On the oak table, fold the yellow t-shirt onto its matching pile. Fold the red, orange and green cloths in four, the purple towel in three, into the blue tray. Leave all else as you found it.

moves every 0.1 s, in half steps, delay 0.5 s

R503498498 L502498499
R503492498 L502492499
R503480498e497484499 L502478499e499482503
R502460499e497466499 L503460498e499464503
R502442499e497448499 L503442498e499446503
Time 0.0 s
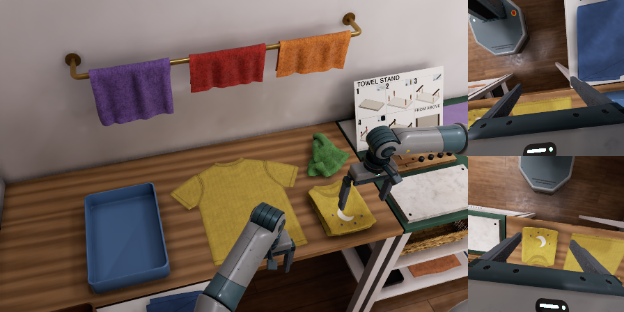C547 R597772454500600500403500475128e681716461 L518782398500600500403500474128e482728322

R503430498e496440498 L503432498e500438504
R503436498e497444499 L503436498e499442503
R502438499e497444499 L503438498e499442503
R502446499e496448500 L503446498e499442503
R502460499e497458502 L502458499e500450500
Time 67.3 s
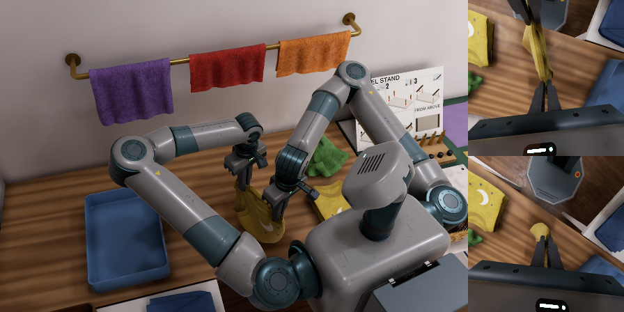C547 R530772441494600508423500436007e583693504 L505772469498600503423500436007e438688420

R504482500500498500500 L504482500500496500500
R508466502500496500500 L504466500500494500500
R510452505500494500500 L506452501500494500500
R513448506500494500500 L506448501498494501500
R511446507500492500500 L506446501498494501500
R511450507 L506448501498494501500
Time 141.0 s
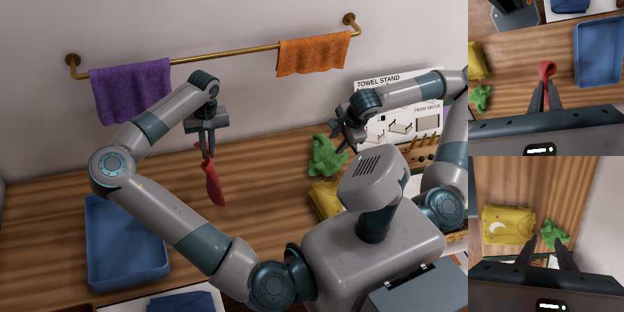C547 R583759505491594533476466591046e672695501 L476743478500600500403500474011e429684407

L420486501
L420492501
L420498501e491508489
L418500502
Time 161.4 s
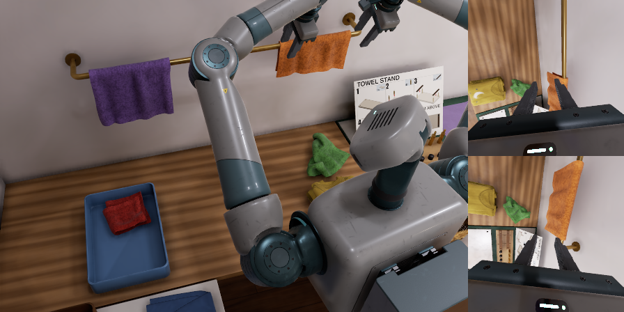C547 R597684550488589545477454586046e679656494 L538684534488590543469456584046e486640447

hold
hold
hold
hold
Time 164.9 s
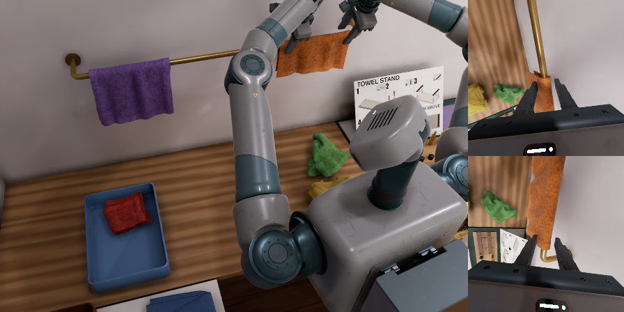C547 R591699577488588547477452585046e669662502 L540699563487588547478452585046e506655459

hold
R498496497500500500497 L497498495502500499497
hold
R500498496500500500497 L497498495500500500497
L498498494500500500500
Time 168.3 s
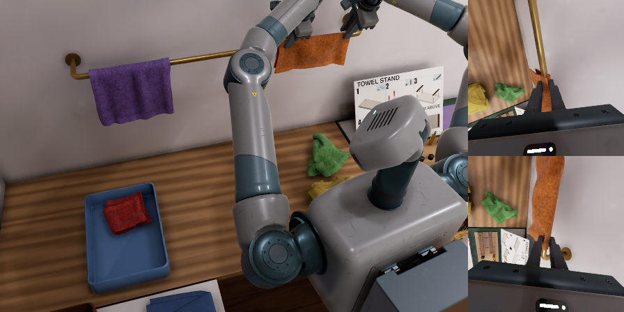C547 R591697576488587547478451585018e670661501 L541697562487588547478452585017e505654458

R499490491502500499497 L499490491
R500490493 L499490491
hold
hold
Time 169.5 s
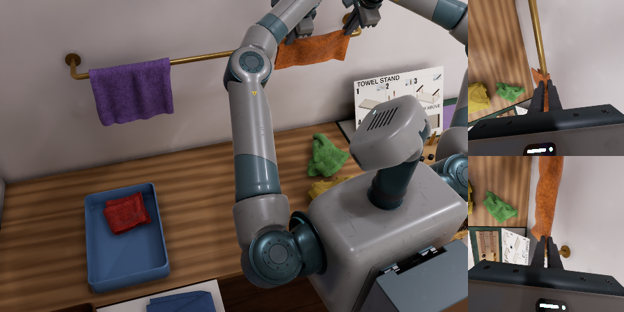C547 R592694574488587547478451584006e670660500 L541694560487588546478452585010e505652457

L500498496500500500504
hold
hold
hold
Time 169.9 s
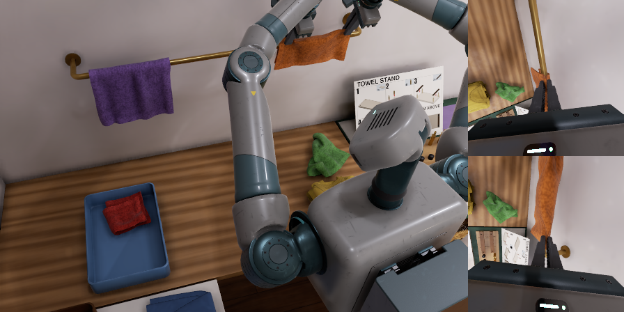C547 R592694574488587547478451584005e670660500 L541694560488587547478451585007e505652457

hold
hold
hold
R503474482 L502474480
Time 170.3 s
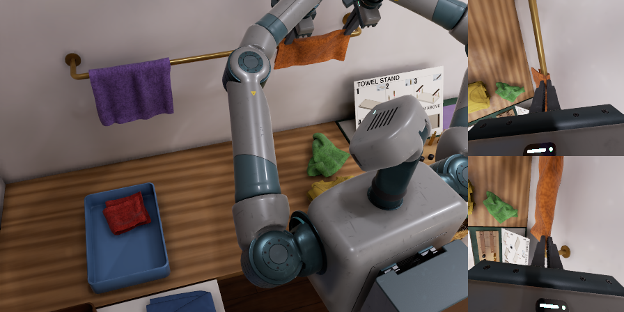C547 R592694574488587547478451585005e670660500 L541694560487587547478452585005e505652457

R507450467 L505450466
R511430453 L508430452e497458481
R512424445 L511424443
R514428437 L513428438
R515438434 L514438432
R512454426497500499500 L512454426
R512466421 L511468420497500499500
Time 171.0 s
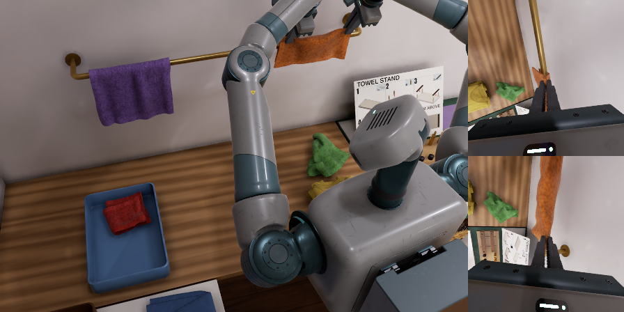C547 R592691573488587547478451584005e671659500 L541691559487587547478451585005e504651456

R505484414496500498500e520488483 L505486414e458472475
R498502414496500498500e519492485 L497502412494500499500
R484524422494500499500 L483524421494500499500
R470544434494500499500 L469542432493500497500
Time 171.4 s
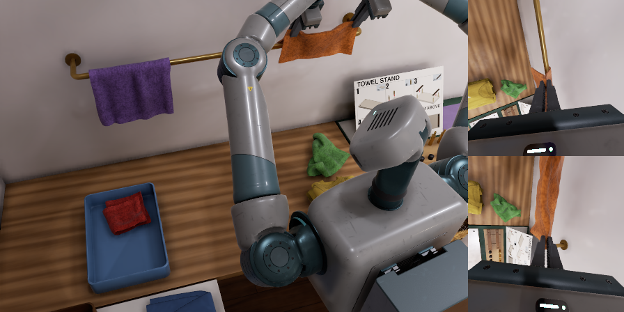C547 R595680563488587548478451584005e673655497 L544680550487587547478451584005e502643452

R460556445494500499500 L459556443493500497500
R455562451494500499500 L455564451492500498500
R451562453494500499500 L451564453
R451562453494498499500 L450564454494500499500
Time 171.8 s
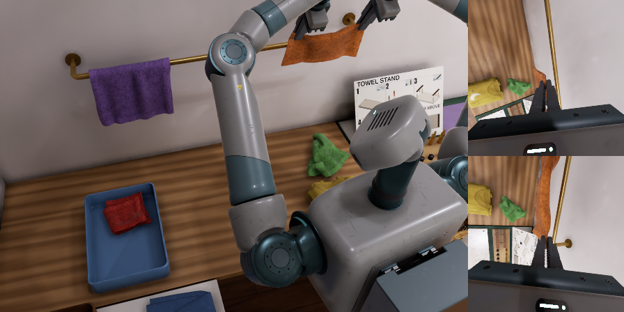C547 R596677551488588547478452585005e677652494 L545677538487588547478452585005e494637448

R447562458494498499500 L447562458494500499500
R443562463494500499500e460506523 L444564464494500499500e438532487
R440564469494500499500e457506525 L440564469494500499500
R440564472494500499500 L440566472494500499500
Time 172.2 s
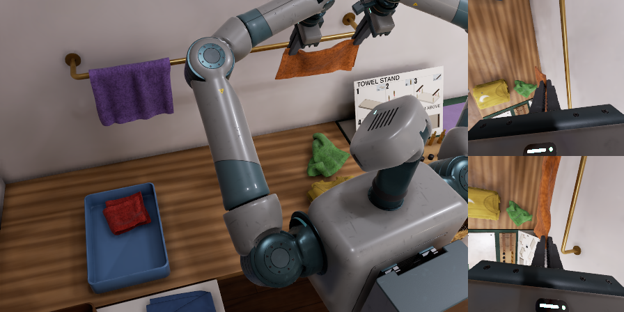C547 R591685542489589545478454586005e676653495 L540685528488589544477454586005e482639445

R441564474 L440564472494500499500
R440564472496500500500 L440564472494500499500
R440564472496500500500 L441562471494500499500
R440564472494500499500 L440564472494500499500
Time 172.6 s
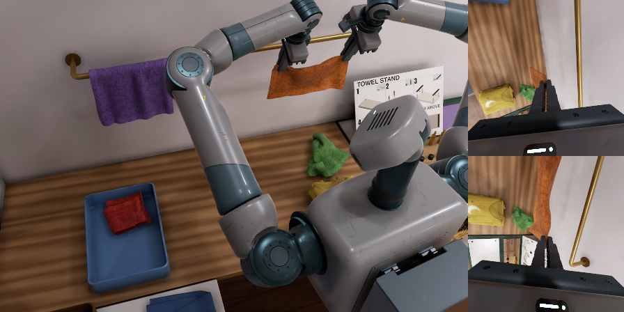C547 R583695536489590542477457587005e671655498 L532695522489590542477456587005e471644443

R440564472 L440564472494500499500
R440562472494498499500 L440564472494500499500
R440564472e438516522 L440564472494500499500e447540477
R440562472496500500500 L440564472494500499500e451538474
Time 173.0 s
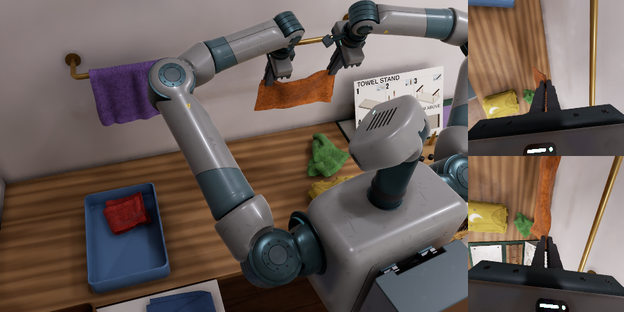C547 R573706532490591540477459588005e664656502 L522706518489591540477459588005e462649440

R440562472496500500500 L440564472494500499500
R441562471494500499500 L441564471494500499500
R442564473 L442564473494500499500
R443566474494500499500 L445568473494500499500
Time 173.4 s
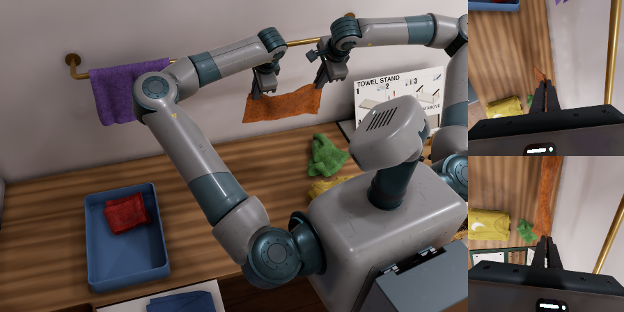C547 R564716528491592537477462589005e655658506 L513716514490592537477461589005e453656437

R452572476 L452572476494500499500
R458576479496500500500 L457576477494500499500
R464580480496500500500 L463580479494500499500
R466580479496500500500e454544513 L467580481494500499500e474546486
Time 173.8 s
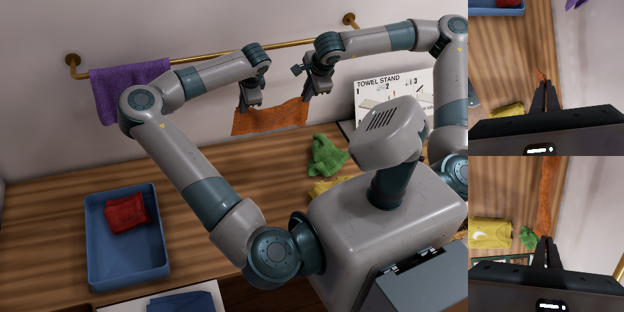C547 R554727524491593535476464590005e645661510 L503726511491593535476464590005e444661432

R467580481494500499500e454546513 L467580481
R466580479494500499500e453546511 L467580481494500499500
R467582481494500499500e454550510 L467580478
R466582479e453550508 L466582479494500499500
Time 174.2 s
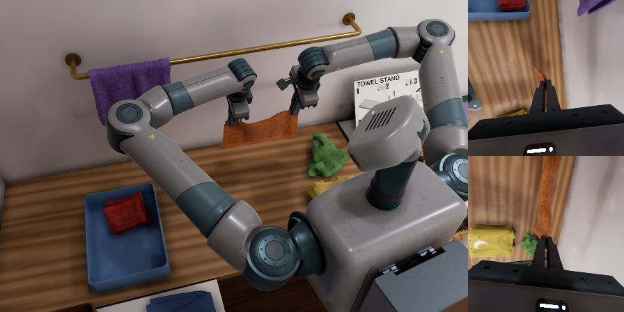C547 R547736521492594533476466591005e635666513 L496736507491594533476466591005e438669428

R467582481496500500500 L466582479
R467580481496498500500 L467580481494500499500
R467580481494500499500 L467580481
R468582480 L468582480494500499500
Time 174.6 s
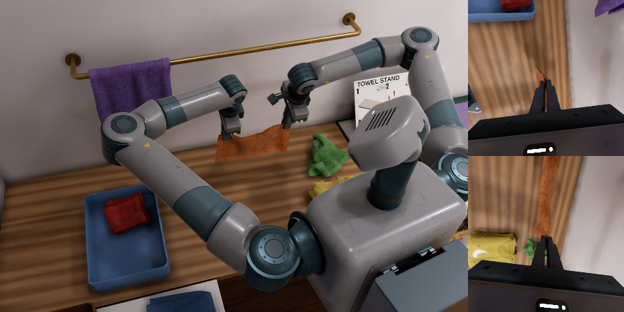C547 R540751518493595530476469592005e627673515 L489751504492595530476469592005e434676426

R477584482 L477582482497500499500
R487584482501500502500 L487584482500500500500
R495584484504500502500 L495586484503500501500
R502582485505498504500 L503582486506500501500e498548497
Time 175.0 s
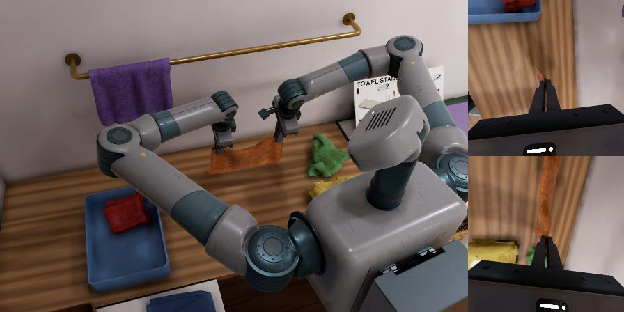C547 R535763516493596528476471593005e620681516 L484763502492596528476471593005e431684423

R504560488 L504558491506500501500
L505534492
hold
L502502496
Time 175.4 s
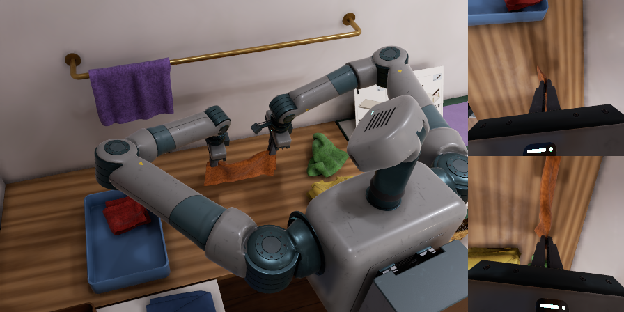C547 R530778513494596526476473593005e614690516 L479778499493596525476474593005e429692421

hold
hold
L502498499
hold
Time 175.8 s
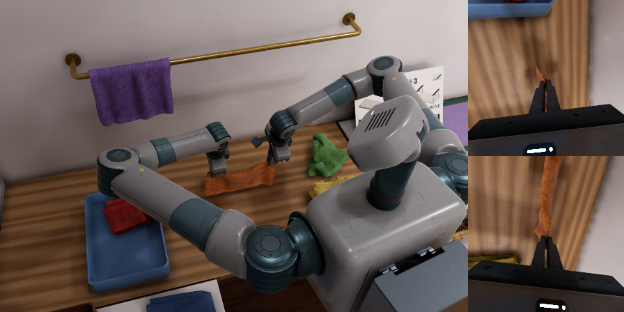C547 R530789511492596528475471592005e613697516 L479789498492596528476471593005e428698420

R503498501e494496499 L504498502
hold
R503498501 L506498501
R504500500
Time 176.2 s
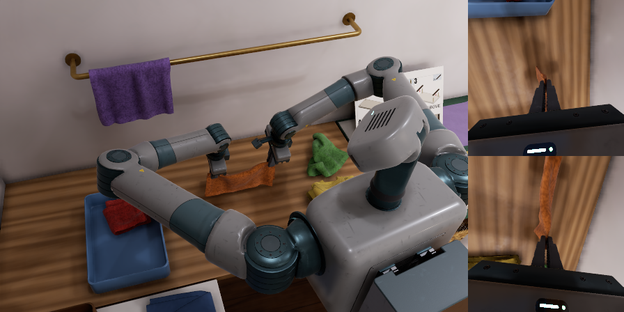C547 R530789511492596528475471592005e613698516 L479789497493596528476471593005e428698420

hold
hold
hold
hold
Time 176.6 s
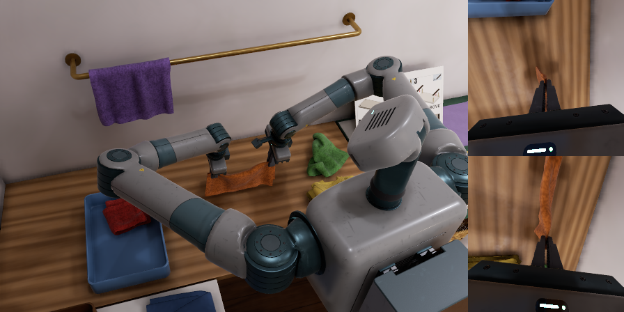C547 R530789511492596528475471592005e613697516 L479789498493596528476471593005e428698421

hold
R504510488504502500500 L504510488503500501500
R507522477508502502500 L507522477507500503500
R509532469511500502500 L509532466509500504500
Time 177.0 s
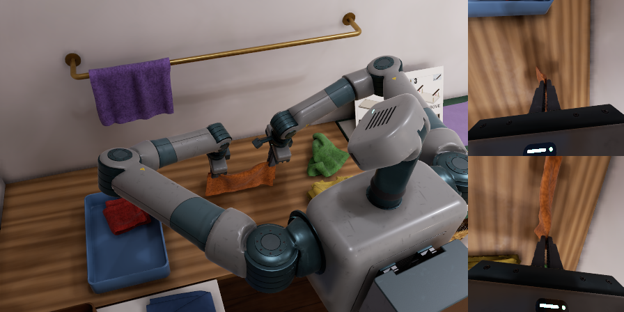C547 R531789512492596528475471592005e613697516 L480789498493596528476471593005e429698421

R510536463511500502500 L511536465511500502500
R510536463509500504500 L511536462511500502500
R510536463509500504500 L511536462511500502500
R511536462509500504500 L511534462511500502500
R511534462511500502500 L511534462511500502500
R512534459511500502500 L511534462511500502500
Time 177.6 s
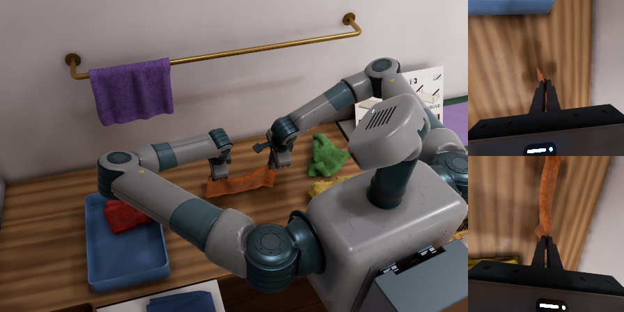C547 R531792509492595531476468592005e612699516 L480792495491595531476468592005e428700419

R510534460511500502500e476536492 L511534462511500502500
R512534459511500502500e476536492 L511534462511500502500
R510534460509500504500 L513534461509500504500
R513532461511500502500 L512534459509500504500
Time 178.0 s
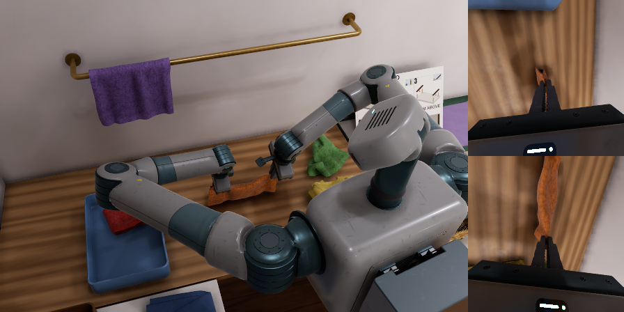C547 R533798503490593536477462590005e610705515 L482798490490593536476462590005e426706416

R512532459511500502500 L512532459511500502500
R512532459511500502500 L512532459511500502500
R512532459511500502500 L512532459512500504500
R512532459512500504500 L512530459512500504500e501540478
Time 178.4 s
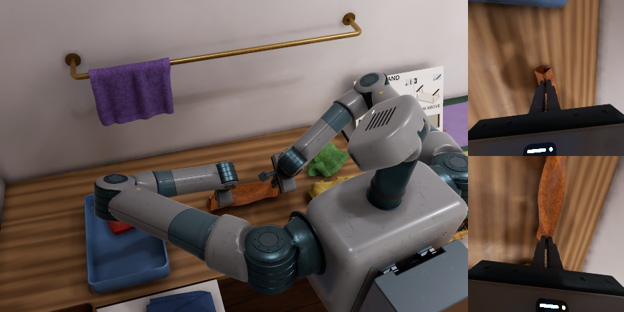C547 R534804497489590542477457587005e606711514 L483804484489590542477457587005e425713412

R512532459512500504500 L514530458512500504500
R514530458512500504500 L514530458511500502500
R513528456509500504500 L515528457511500502500
R514526455509500504500 L513526456511500502500
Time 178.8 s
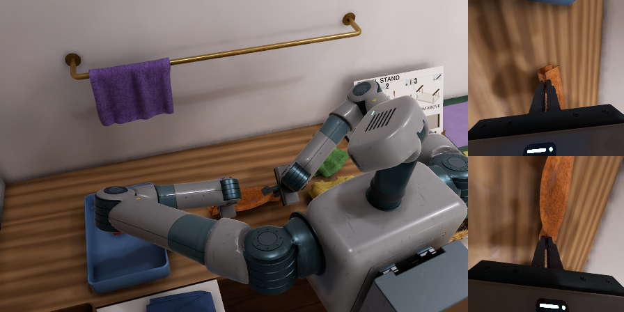C547 R536809492488588546477452585005e602718511 L485809478488588546478453585005e424720408

R513524456509500504500 L513524456511500502500
R510518468 L510516468
hold
hold
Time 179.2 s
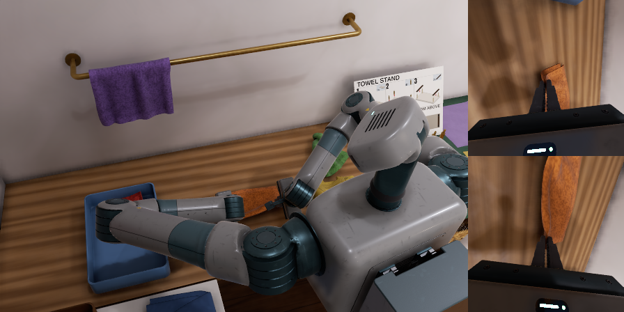C547 R538815485486584552478446581005e598726508 L487815471486584552479446582005e425726404

hold
hold
hold
R500494504500500500524e497488502 L502494503500500500525
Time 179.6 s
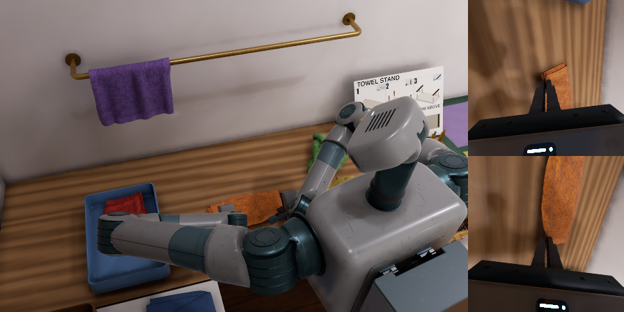C547 R539819478485581556479442579005e595733505 L488819465485581556479442579005e425733399

R500492507 L500492507
R500492507
hold
L501496502
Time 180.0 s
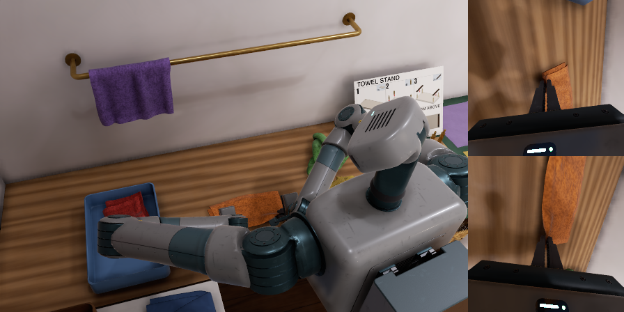C547 R540820478485581557479441578005e595734504 L489819464485581557479441578005e425734399

hold
hold
hold
R505480482488500496516 L507482481486500497518
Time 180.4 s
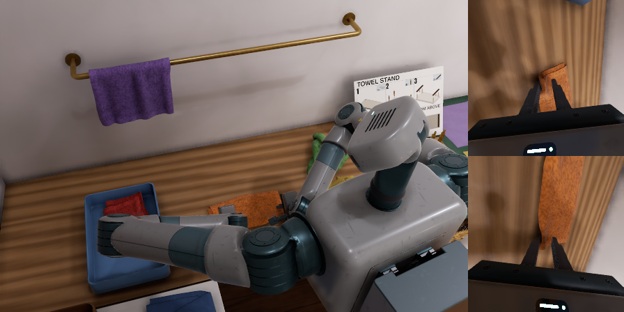C547 R539819479485581557479441578029e594733504 L488819465485581557479441578030e425733399

R511464469474500493500 L512466466474498493500
R515450472469494489500 L509456466468492487500
R518448484468488487500 L505458473469482484500e488442522
R520448502473482484500 L499460487474474481500
R519448514476478484500 L497464495478468481500
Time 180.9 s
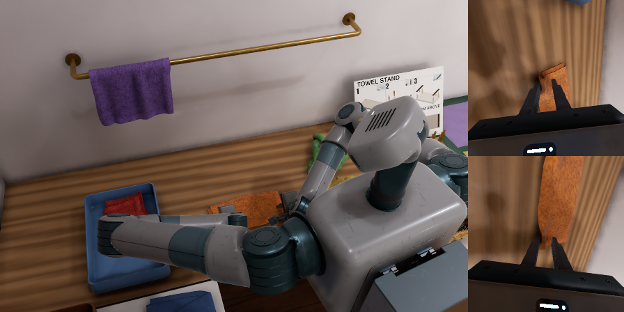C547 R539819479485581557479441578029e594732505 L488818465485581557479441578030e425733399

R522450527480474484500 L496470500480464480500
R528452537484472486500 L494476506484462482500
R538460552489468486500 L494486509485458484500
R544464562493464488500e582418521 L493494511489456486500
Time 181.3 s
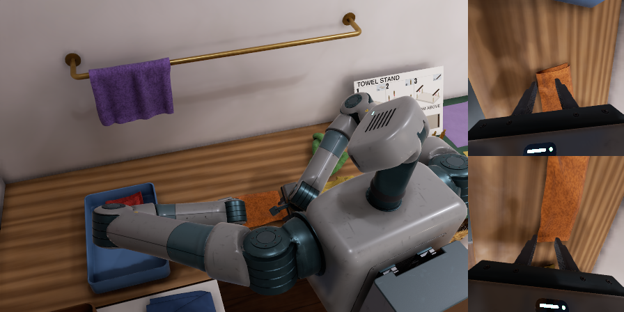C547 R541812475489590543473456586045e598726508 L489813460488590542471456585048e423726401

R549468571495460489500e589420517 L494500513490456488500
R551470574496458490500e589424510 L494502513493456488500
R551472577496458490500e589428505 L494502513493456488500
R551472577498460489500 L492502514493456488500
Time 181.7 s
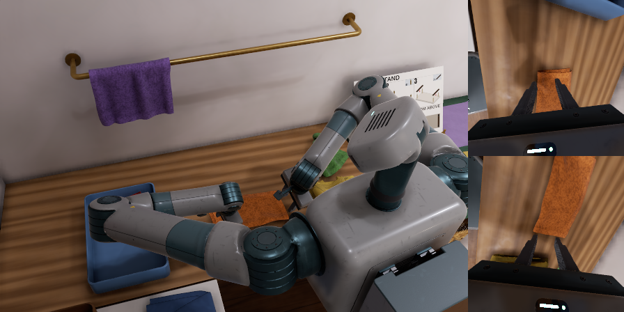C547 R545804480491595532458468585045e606713513 L488808461491595531451469581048e422721403

R551470577498460489500 L492504514493456488500
R553470576498460489500 L492504514493456488500
R553470576498458489500 L495504515493456488500
R553472576498458489500e578460489 L495502515493456488500e506504510
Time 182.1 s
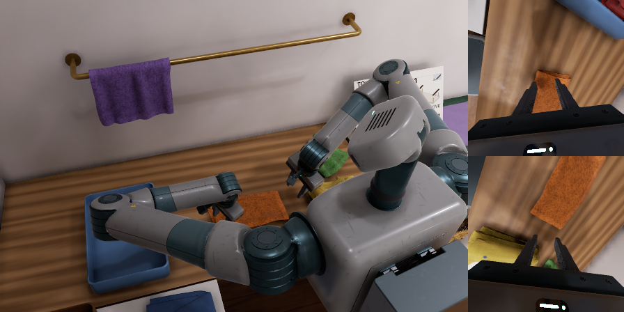C547 R552799491491596527438474574045e620700516 L487808463492597523430478568048e423721404

R551472574498458489500e579476486 L495502515493456488500
R551472574498460489500 L492502514491456486500
R553470576498460489500 L494502513491456486500
R553470576498460489500e560484483 L494502513491456486500
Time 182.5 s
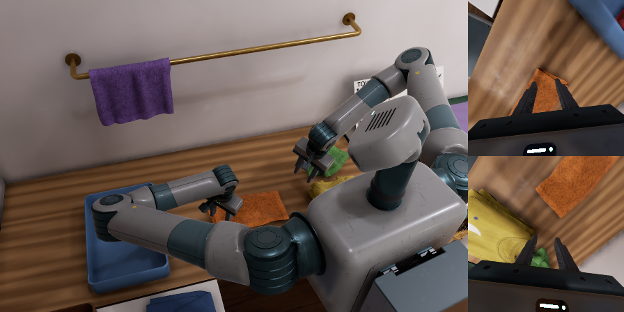C547 R560795503491597523422479559045e633690516 L485809466494598517414486550048e423722405

R553470576498458489500e560496483 L494504513491456489500
R551472574498458489500e550498485 L494502516491456489500
R553472576498458489500e541490486 L494502516493456488500
R553472576498458489500e530486488 L494502516493456488500
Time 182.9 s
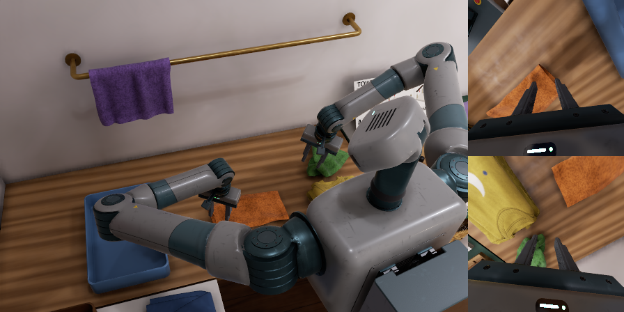C547 R568791516492598520410484540045e646684514 L484810468497599511404494528048e424723406

R553470576498458489500e524486489 L495504515493456488500
R549470571498462489500e522488491 L495502515493458488500
R537478550499472491500 L496500509495468492500
R521486529500484496500
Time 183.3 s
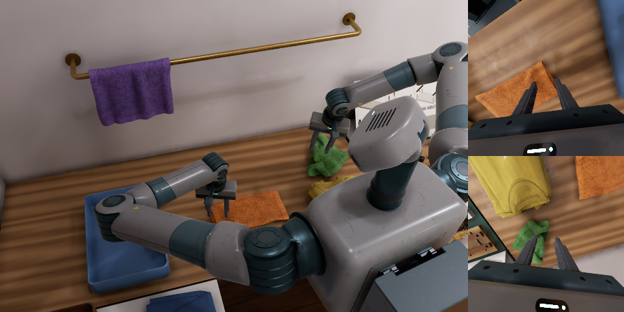C547 R576787526493598517403489521045e657682511 L483810470501600506400501507048e425725406

hold
hold
hold
hold
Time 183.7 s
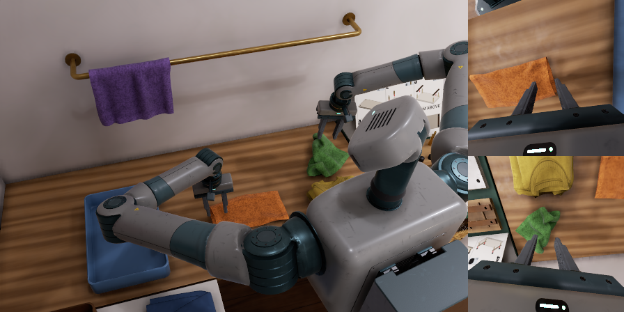C547 R585782540495599514400496496045e662680509 L482811473507600502402508480048e426726406

hold
hold
R500498496
R498498497 L499500498
R498498497
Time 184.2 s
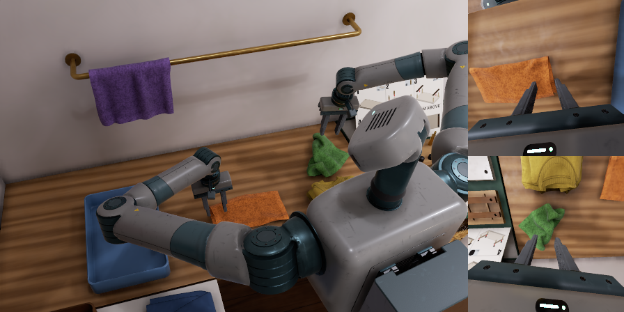C547 R587781543496599513400497492045e663679508 L482811474508600502404509475048e426727406

hold
hold
L501498497
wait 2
L501514494
L502530492
L504542491
L504544491
L505532492
